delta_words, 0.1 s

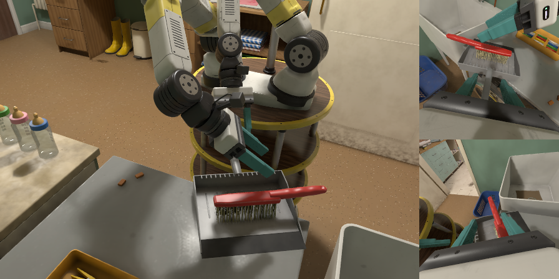R 145 473 556, 76 65 2, 2 0 -100, 66. L 90 516 695, 9 71 -70, -99 0 -13, 61. Camera 1475, 2 60 80, 100 -4 0

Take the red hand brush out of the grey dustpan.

R right 16 down 4 near 8 ccw 3 tipleft 1 close 4 L left 1 up 1 tipaway 0
